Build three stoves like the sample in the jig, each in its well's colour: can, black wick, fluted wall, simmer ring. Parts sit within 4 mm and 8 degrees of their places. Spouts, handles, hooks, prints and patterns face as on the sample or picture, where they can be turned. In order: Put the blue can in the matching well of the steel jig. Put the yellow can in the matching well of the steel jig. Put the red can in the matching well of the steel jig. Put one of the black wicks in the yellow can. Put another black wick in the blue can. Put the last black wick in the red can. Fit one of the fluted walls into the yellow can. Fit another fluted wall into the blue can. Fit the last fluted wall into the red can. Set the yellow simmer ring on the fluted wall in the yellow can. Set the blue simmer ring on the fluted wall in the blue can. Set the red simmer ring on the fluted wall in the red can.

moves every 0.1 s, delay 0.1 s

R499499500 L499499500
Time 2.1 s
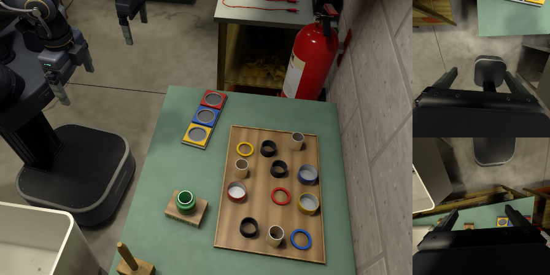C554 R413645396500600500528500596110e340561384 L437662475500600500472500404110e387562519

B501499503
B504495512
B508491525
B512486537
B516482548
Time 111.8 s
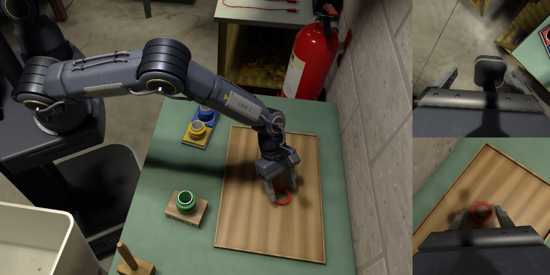C554 R547711354527587458416500446065e472609371 L437662510500600500543500410110e371562510

R499509499
R499512499
R499511500
hold
R499501500
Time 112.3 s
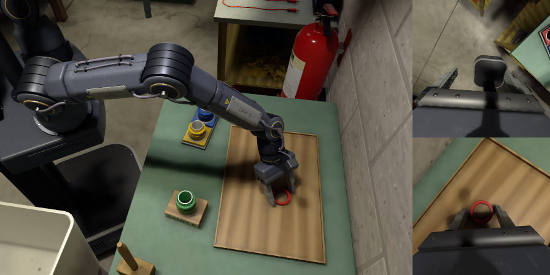C554 R548716354527587458416500446065e474612372 L437662510500600500543500410110e371562510

hold
R498499500500500500486
hold
hold
hold
hold
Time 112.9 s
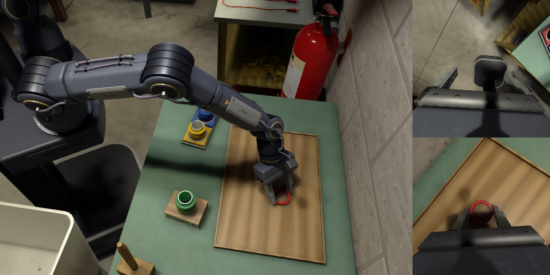C554 R547716354527587458416500446054e474612372 L437662510500600500543500410110e371562510

hold
R499494501
R499486501
R497474505
R493463512
R488458523
R482463533500499500500
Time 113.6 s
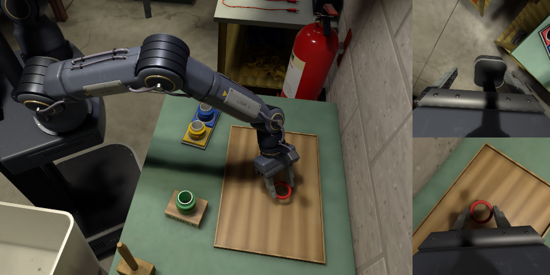C554 R546704357527587458416500446054e469601373 L437662510500600500543500410110e371562510

R479473540
R477479545500499500500e489478515
R475485547500498500500
R475489547
R475492548500498500500
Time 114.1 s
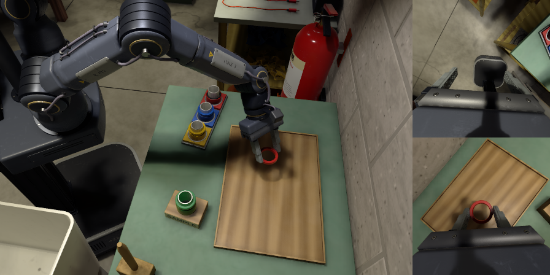C554 R536693377528587459417500444054e464590380 L437662510500600500543500410110e371562510

R475495548500498500500
R475497548500498500500
R474498548500498501500
R475499548500498501500
R475500548500498500500
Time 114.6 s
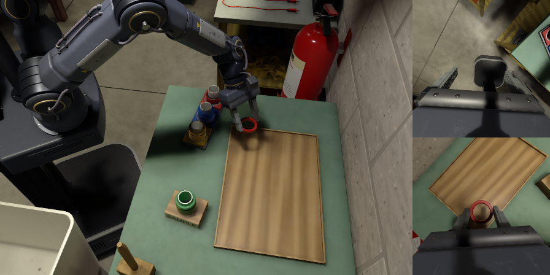C554 R523690403530587460419500441054e461585391 L437662510500600500543500410110e371562510

R475501547500498500500
R475502548500498500500
R475502548500498500500e499506526
R474504549500498500500e499508527
R476506546500498500500
